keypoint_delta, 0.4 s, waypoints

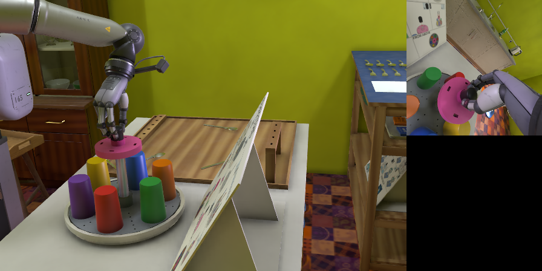R -200 334 899, 0 100 0, -42 0 -91, 22, tips 13 21 104, 20 54 106, 6 56 105, -9 36 47. Base. Camera 1336, -2 37 93, 100 4 0

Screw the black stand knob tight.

R499499500488500508509499489t500496500i500504500m500505500r500500501 B500500500
